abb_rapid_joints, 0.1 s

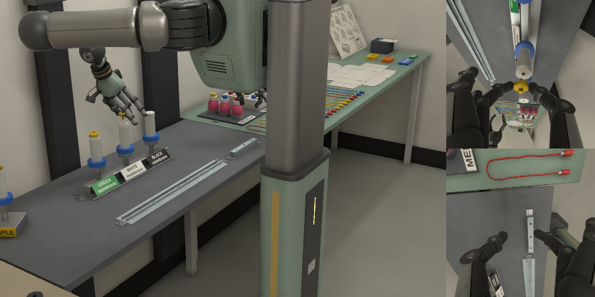R joints 90 94 -111 120 -72 -10 -66, 313 -477 154, -2 0 -100, -100 0 2, 45, tips 0 -32 145, 23 102 129, 0 31 147, -23 102 129. L joints 87 31 -97 102 -62 7 -25, 495 13 222, -6 -38 -92, 99 -11 -2, 23, tips 0 22 145, 23 -78 145, 0 -19 146, -23 -78 145. Torso joints 795. Base. Camera -738 1305 806, 51 -77 -38, -84 -55 -1
T_ROB_R: MoveAbsJ [89.8,94.3,-110.9,120.4,-72.5,-10.0,-65.5], vmax, fine, tool0;
T_ROB_R: g_MoveTo 44.8;
T_ROB_R: Set_thumb [0.0,-31.9,144.9];
T_ROB_R: Set_index [23.0,102.3,129.1];
T_ROB_R: Set_middle [0.0,30.6,146.6];
T_ROB_R: Set_ring [-23.0,102.5,128.9];
T_ROB_L: MoveAbsJ [87.3,30.5,-97.0,101.7,-61.9,6.8,-24.7], vmax, fine, tool0;
T_ROB_L: g_MoveTo 22.9;
T_ROB_L: Set_thumb [0.0,21.8,144.6];
T_ROB_L: Set_index [23.0,-77.7,145.0];
T_ROB_L: Set_middle [0.0,-18.7,146.0];
T_ROB_L: Set_ring [-23.0,-77.6,145.3];
Set_torso [794.8];
Set_base [0.0,0.0,0.0];

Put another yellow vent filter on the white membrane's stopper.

T_ROB_R: g_MoveTo 44.7;
T_ROB_R: Set_thumb [0.0,-31.3,144.8];
T_ROB_R: Set_index [23.0,102.4,129.1];
T_ROB_R: Set_middle [0.0,30.7,146.5];
T_ROB_R: Set_ring [-23.0,102.3,129.1];
T_ROB_L: MoveAbsJ [84.7,33.1,-95.7,103.6,-58.3,3.8,-21.3], vmax, fine, tool0;
T_ROB_L: g_MoveTo 8.4;
T_ROB_L: Set_thumb [0.0,13.9,142.3];
T_ROB_L: Set_index [23.0,-78.2,145.2];
T_ROB_L: Set_middle [0.0,-6.9,142.1];
T_ROB_L: Set_ring [-23.0,-77.7,145.6];
Set_base [0.1,0.0,0.0];
